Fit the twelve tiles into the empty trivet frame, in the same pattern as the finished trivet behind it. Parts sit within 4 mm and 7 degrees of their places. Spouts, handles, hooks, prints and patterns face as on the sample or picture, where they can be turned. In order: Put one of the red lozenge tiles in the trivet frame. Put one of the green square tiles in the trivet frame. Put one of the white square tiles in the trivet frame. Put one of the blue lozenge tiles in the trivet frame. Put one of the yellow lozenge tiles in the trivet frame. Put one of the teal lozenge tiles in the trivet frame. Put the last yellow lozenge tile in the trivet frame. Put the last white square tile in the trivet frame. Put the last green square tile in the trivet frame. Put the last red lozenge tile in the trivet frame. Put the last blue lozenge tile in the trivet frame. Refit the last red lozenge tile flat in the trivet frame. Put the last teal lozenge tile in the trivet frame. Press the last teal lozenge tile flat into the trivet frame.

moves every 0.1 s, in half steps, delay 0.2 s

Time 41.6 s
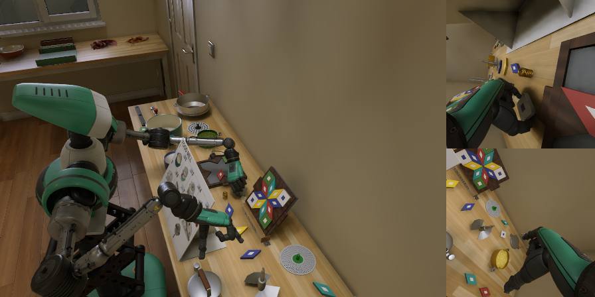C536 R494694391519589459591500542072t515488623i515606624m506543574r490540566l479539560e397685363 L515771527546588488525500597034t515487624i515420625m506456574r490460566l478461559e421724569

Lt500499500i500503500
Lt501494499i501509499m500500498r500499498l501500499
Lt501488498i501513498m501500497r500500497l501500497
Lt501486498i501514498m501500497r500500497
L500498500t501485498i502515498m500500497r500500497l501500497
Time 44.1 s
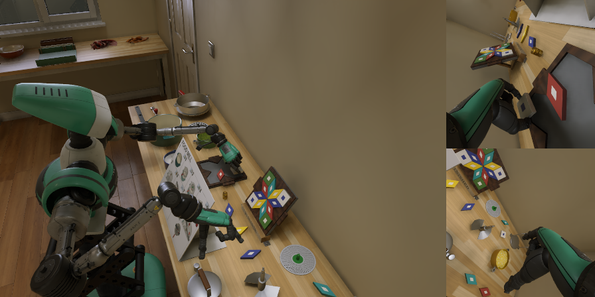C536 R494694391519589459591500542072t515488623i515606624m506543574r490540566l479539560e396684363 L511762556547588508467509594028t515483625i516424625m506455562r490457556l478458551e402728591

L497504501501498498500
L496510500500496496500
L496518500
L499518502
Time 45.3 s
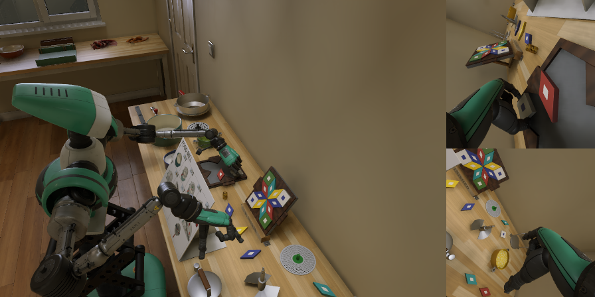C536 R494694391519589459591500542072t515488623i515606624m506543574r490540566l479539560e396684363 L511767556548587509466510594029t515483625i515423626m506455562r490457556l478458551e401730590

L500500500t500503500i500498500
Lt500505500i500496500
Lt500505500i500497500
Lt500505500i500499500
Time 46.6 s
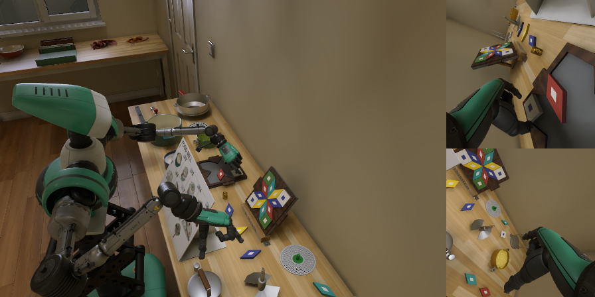C536 R494694391519589459591500542072t515488623i515606624m506543574r490540566l479539560e396684363 L511762556548587509466510594035t515489625i515420626m506457570r490459562l479461556e401729591

L487486564505498504500t500490500i500513500
L484492579506498505500t500490500i500506500
L483498582506498505500t500490500i500506500
L484502579505498504500t500497499i501506499r500500499l500500499e488480521
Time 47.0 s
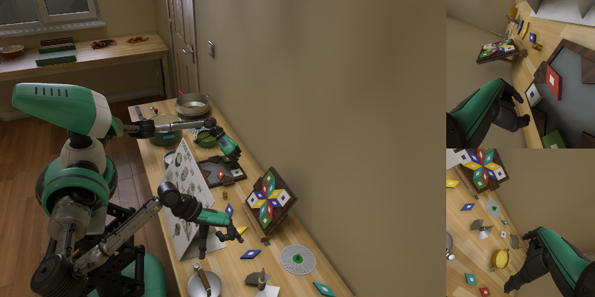C536 R494694392519589459591500542072t515488623i515606624m506543574r490540566l479539560e396684363 L509758567546588512465506593014t515475625i515436626m506457574r490460566l479461560e400726594

L488508567505498504500t500499500i500503500r500501500l500501500
L491512549t500499499i500502499r500501500l500501500
L493514530503500503500t500493498i500506498m500500499r500500499l500500499
L495510515t500499500i500499500m499500500r500499500l500499500
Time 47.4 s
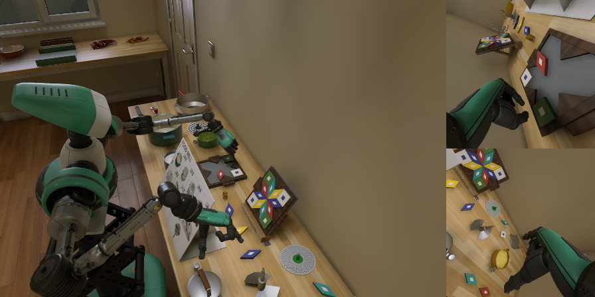C536 R494694392519589459591500542072t515488623i515606624m506543574r490540566l479539560e396684363 L506759582543589515464502593006t515470624i516441626m506457574r490460566l479461560e397722598

L500506504t500499500i500501500
L500512500t500496499i501505499m500500498r500500499l501500499
L501520498t501489497i502511496m501500497r500500497l501500497
L500520500t499501501i499495501m500500501r500500501l500500501
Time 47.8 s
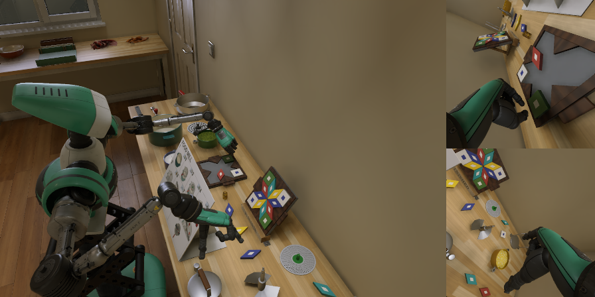C536 R494694391519589459591500542072t515488623i515606624m506543574r490540566l479539560e396684363 L506761585542589516464500593002t515467624i516443625m506457574r490460566l478461559e397722598

L500512500t499505502m500500502r500500502l500500502
L500508500l500500502
L500506500
L498506499i500499500
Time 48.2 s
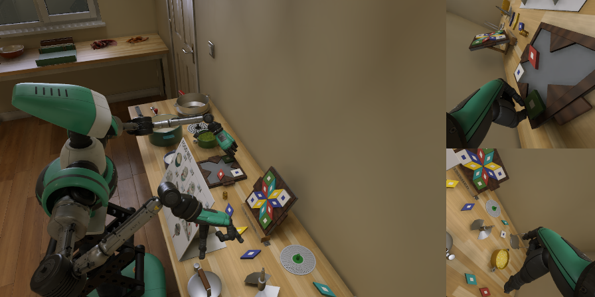C536 R494694392519589459591500542072t515488623i515606624m506543574r490540566l479539560e396684363 L506764585542589516464500593002t515465624i516441625m506456574r490460566l479461560e397723598

L498504499
hold
hold
L504496502t501500500
L505486502
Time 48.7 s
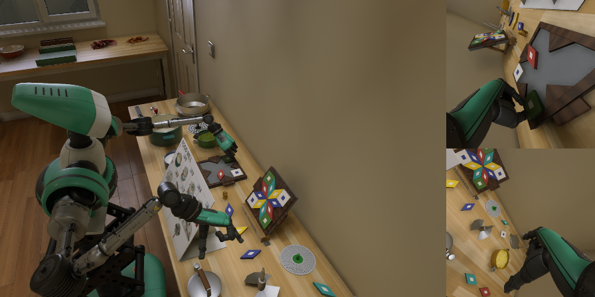C536 R494694391519589459591500542072t515488623i515606624m506543574r490540566l479539560e396684363 L506765585542589516464500593004t514467624i516440625m506456574r490460566l479461560e397724598

L507472503
L505462502
L505458502
L504462502
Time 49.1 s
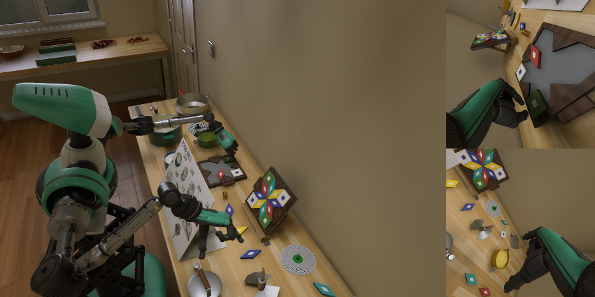C536 R494694392519589459591500542072t515488623i515606624m506543574r490540566l479539560e396684363 L507762586542589516464500593004t515467624i516440625m506456574r490460566l479461560e398723597

L504476502
hold
hold
hold
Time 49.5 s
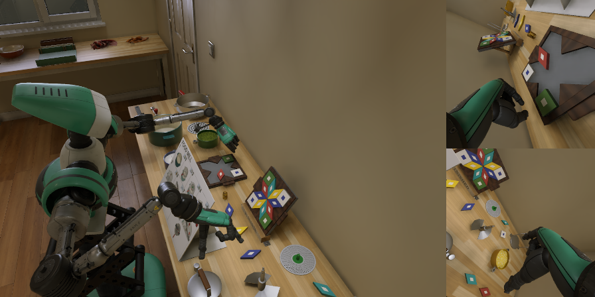C536 R494694391519589459591500542072t515488623i515606624m506543574r490540566l479539560e396684363 L508756586542589516464500593004t515467624i516440625m506456574r490460566l479461560e399720598

R504500511500496500500t500503501i500498501 L498486499500502500500t500503500i500496500
R510504522500492500500t500508502i500492502 L494472499500504500500t500509500i499491500
R517512536500486500500t500511501i500488501 L487454501500508500500t500514500i499486500
R523520546500480500500t500512500i500489500 L474444499500512500500t500513500i499487500
R530532560500474500500t500510500i500493499 L454434499500516500500
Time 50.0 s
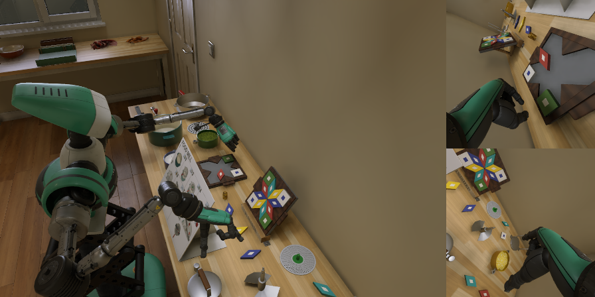C536 R495694394520589460589500545067t515491624i515601625m506543574r490540566l479539560e399687364 L507753586542589516465500594009t515470624i516436625m506456574r490460566l479461560e399720598

R534542570500470500500t500511500i500492500 L435434497500520500500t500504500
R536550575500466500500t500512500i500489500 L418440496500522500500
R536556575498464499500t500504500i500496500l500500499 L412448496500522500500e436478539
R535562573498464499500t500499500 L416460497500518500500
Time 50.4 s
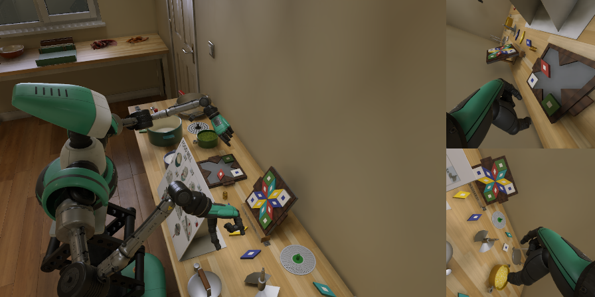C536 R501701405527589464581500559046t515505625i515589626m506543574r490540566l479539560e408697367 L499741586544589511475500597027t515483624i515423625m506456574r490460566l479461560e395716603

R533566572501464498500t500503500i500497500 L425470497499516502500
R533572568501464498500t500503500 L441482495499512502500
R533576563500464500500l500500501 L458490496499510502500
R531580558500464500500t500503500i500497500l501500500 L477498498
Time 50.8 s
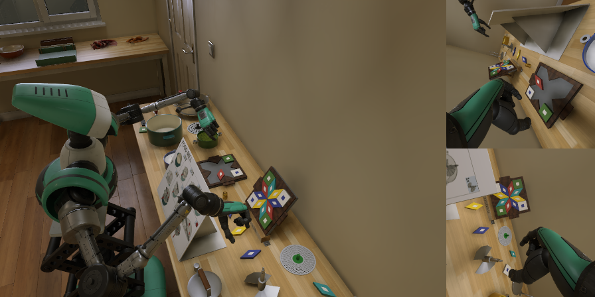C536 R508713421535589471563500578038t515510625i515583626m506543574r490540566l478539559e416706373 L482732585546589506488500599028t515483624i515423625m506456574r490460566l479461560e382712610

R529584552501464498500t500509499i500491499m500500498r500500498l501500498
R523590546501464498500t500501500i500498500m501500500r499500500l501500500
R521592540500464500500i500503500m500500501r500500501l500500501
R516596533500464500500m500500501r500500501
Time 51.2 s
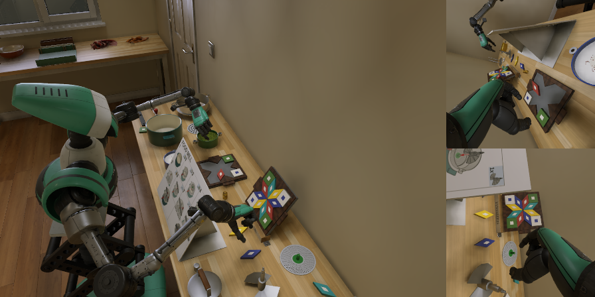C536 R515730433541589481541500591029t515516624i515576625m506543574r490540566l479539559e421714379 L477731584546589503492500600028t515483624i515423625m506456574r490460566l479461560e377711612

R513594525501464498500
R509588515501468498500
R507574508500474500500
R503560503500480500500
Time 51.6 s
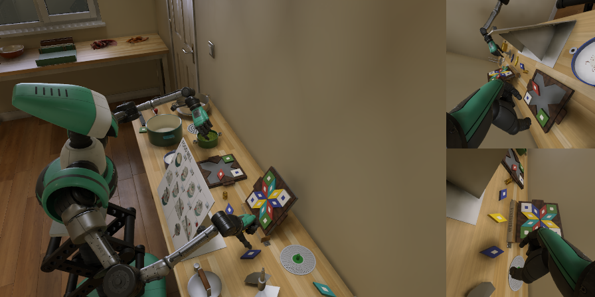C536 R519749441545589492517500599031t515515625i515579625m506543574r490540566l479539560e423722384 L477731584545589503492500600028t515483624i515423625m506456574r490460566l479461560e377711612

R501544503500484500500
R500524500
hold
hold
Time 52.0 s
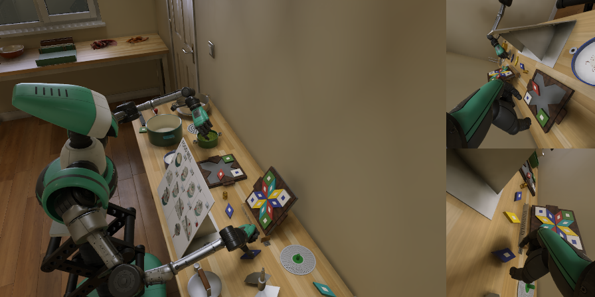C536 R520762442546589500501500600032t515515625i515579625m506543574r490540566l479539560e424726388 L477731584545589503492500600028t515483624i515423625m506456574r490460566l479461560e378711612

hold
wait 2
R498504499
R498508499
R498512499
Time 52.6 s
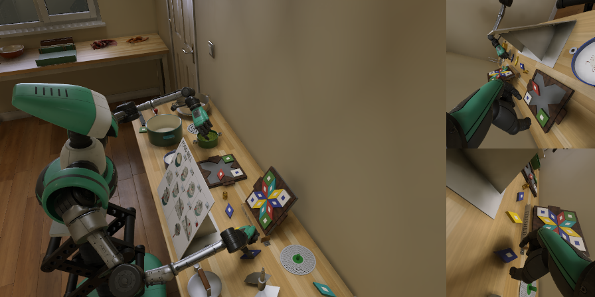C536 R520763442545589500500500600032t515515625i515579625m506543574r490540566l479539560e424726388 L477731584545589503492500600028t515483624i515423625m506456574r490460566l479461560e378711612

R500512500
R500510500
R500510500
R499510502
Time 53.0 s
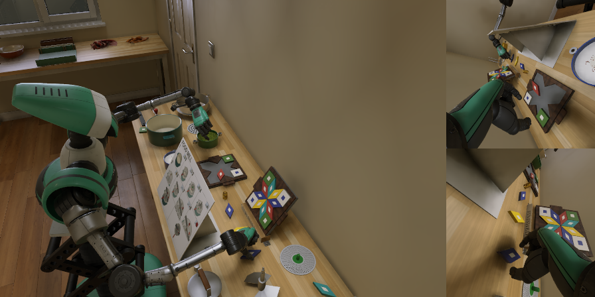C536 R519766442545589500500500600032t515515625i515579625m506543574r490540566l479539560e424727388 L477731584545589503492500600028t515483624i515423625m506456574r490460566l479461560e378711612

R499512502
R500510500
R500512500
R500512500
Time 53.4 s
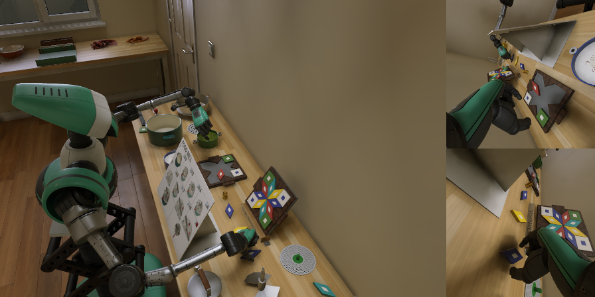C536 R519768442545589500500500600032t515515625i515579625m506543574r490540566l479539560e423728389 L477731584545589503492500600028t515483624i515423625m506456574r490460566l479461560e378711612

R498512499
R498510499
R500510500
R500500500
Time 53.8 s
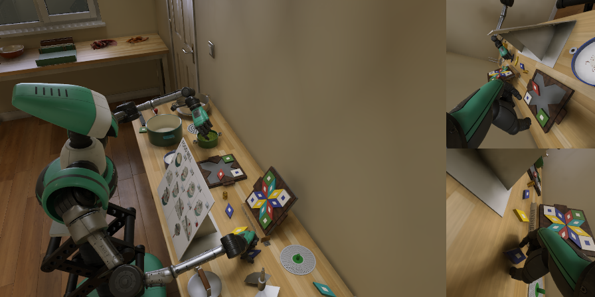C536 R519771442545589500500500600032t515515625i515579625m506543574r490540566l479539560e423728389 L477731584545589503492500600028t515483624i515423625m506456574r490460566l479461560e378711612

hold
hold
Ri499500500
hold
